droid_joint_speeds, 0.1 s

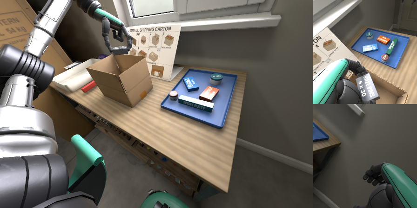R joints 51 62 -16 121 54 -72 28, 586 -271 132, 26 4 -96, 95 16 26, 61, tips 15 9 124, 21 85 125, 4 85 126, -12 85 122, -27 87 109. L joints 134 69 -89 59 116 -107 -27, 505 462 260, -33 -16 -93, -79 58 18, 55, tips 14 -12 124, 23 -82 125, 6 -82 125, -10 -43 56, -22 -42 51. Torso joints 123. Base. Head 34 31. Camera 202 51 375, 53 49 -70, 54 -82 -17

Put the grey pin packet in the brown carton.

[-0.02, 0.01, 0.01, -0.01, 0.00, 0.02, -0.01, 0.37, 0.000, 0.000, 0.000, 0.000, 0.000, 0.000, 0.000, 0.000, 0.000, 0.000, 0.000, 0.000, 0.000, 0.000, 0.000, 0.09, 0.49, -0.65, 0.43, 0.25, 0.20, -0.62, 0.58, 0.000, 0.000, 0.000, 0.000, 0.000, 0.000, 0.000, 0.000, 0.000, 0.000, 0.000, 0.000, 0.000, 0.000, 0.000, 0.003, 0.000, 0.000, 0.00, 0.00, 0.00]
